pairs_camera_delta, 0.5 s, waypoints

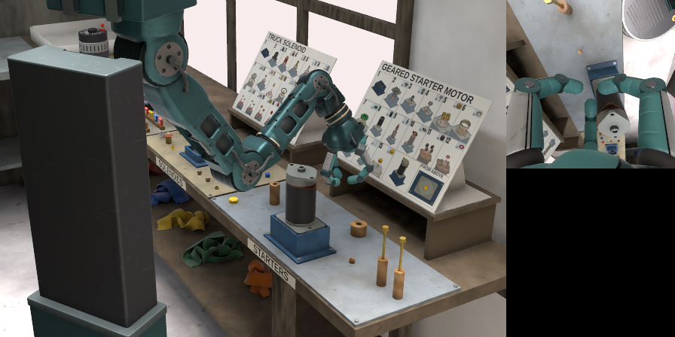R 206 33 1743, 0 91 41, -97 -9 21, 25, tips 0 -21 137, 18 10 136, -18 11 137. Base. Camera 951, 0 -92 -40

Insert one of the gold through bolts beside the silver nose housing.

position x=+66 y=+49 z=-61 rotation rx=-0.1 ry=+28.8 rz=+12.6 grip=-1 thumb thumb_x=+0 thumb_y=+0 thumb_z=+0 index index_x=+0 index_y=+0 index_z=+0 middle middle_x=+0 middle_y=+0 middle_z=+0 | base forward=+0 left=+0 turn_left=+0.0
